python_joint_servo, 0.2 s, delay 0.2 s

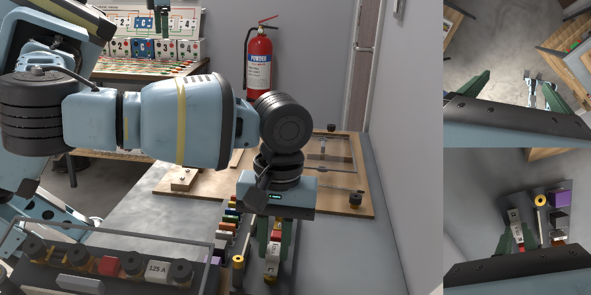R joints 98 95 -71 86 -87 86 113, 376 -661 857, 0 0 -100, -85 52 0, 21. L joints 13 120 34 113 121 -90 37, 418 369 1046, 0 0 -100, 0 -100 0, 110. Torso joints 344. Base. Camera 128 -1147 1255, 29 87 -39, 95 -32 0
right.servo_j([1.711, 1.665, -1.238, 1.509, -1.523, 1.496, 1.971])
right.gripper.move(0.021)
left.servo_j([0.222, 2.095, 0.600, 1.970, 2.110, -1.569, 0.641])
left.gripper.move(0.110)
torso.move(0.344)
base.move(0.000, 0.000, 0.000)

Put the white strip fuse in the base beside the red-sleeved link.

right.servo_j([1.694, 1.662, -1.253, 1.507, -1.520, 1.463, 1.970])
right.gripper.move(0.017)
